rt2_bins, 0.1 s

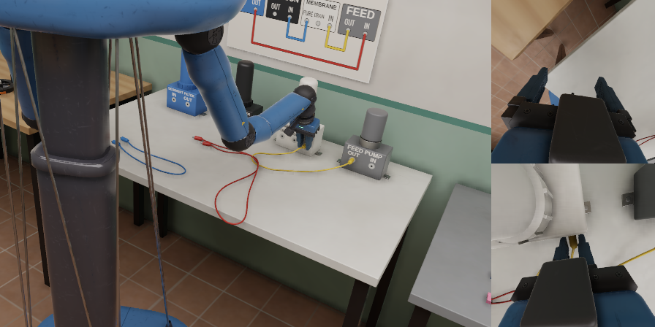R 561 -538 854, 35 -15 -93, -41 -91 0, 22. L 536 320 886, 13 -7 -99, 29 -95 10, 94. Base. Camera -1014 -411 1593, 88 4 -48, 10 -99 10

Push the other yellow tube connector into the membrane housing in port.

0 128 128 128 128 128 128 172 128 128 128 128 128 128 0 128 128 128
